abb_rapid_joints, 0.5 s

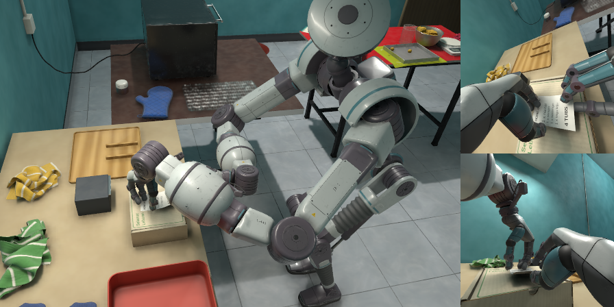R joints 80 16 -82 112 -42 -101 107, 719 108 102, 85 9 -52, 50 -49 72, 14, tips 22 41 153, 30 75 155, 6 75 154. L joints 93 36 -52 89 74 -82 -18, 811 140 95, -8 14 -99, -51 85 16, 41, tips 21 -28 153, 30 -89 154, 6 -90 155. Torso joints 362. Base. Camera 803 1108 1047, -21 -76 -62, -97 22 5
T_ROB_R: MoveAbsJ [80.0,16.4,-81.6,112.0,-42.4,-101.4,107.2], vmax, fine, tool0;
T_ROB_R: g_MoveTo 13.9;
T_ROB_R: Set_thumb [21.6,40.6,152.9];
T_ROB_R: Set_index [30.2,75.0,154.6];
T_ROB_R: Set_middle [5.5,74.7,154.5];
T_ROB_L: MoveAbsJ [93.2,36.2,-51.6,88.8,73.9,-81.6,-17.6], vmax, fine, tool0;
T_ROB_L: g_MoveTo 40.9;
T_ROB_L: Set_thumb [21.5,-27.8,153.0];
T_ROB_L: Set_index [29.7,-88.7,154.5];
T_ROB_L: Set_middle [6.2,-89.6,154.5];
Set_torso [361.9];
Set_base [0.0,0.0,0.0];

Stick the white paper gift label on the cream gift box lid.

T_ROB_R: MoveAbsJ [78.3,16.2,-80.3,112.4,-43.7,-100.7,105.9], vmax, fine, tool0;
T_ROB_R: Set_thumb [21.5,40.7,152.9];
T_ROB_R: Set_index [30.2,75.0,154.7];
T_ROB_R: Set_middle [5.6,74.9,154.5];
T_ROB_L: MoveAbsJ [93.1,36.0,-52.2,88.3,73.3,-81.7,-17.7], vmax, fine, tool0;
T_ROB_L: g_MoveTo 45.6;
T_ROB_L: Set_thumb [21.4,-27.9,153.0];
T_ROB_L: Set_index [29.0,-97.0,155.6];
T_ROB_L: Set_middle [6.3,-91.0,154.9];
Set_base [0.1,0.0,0.0];
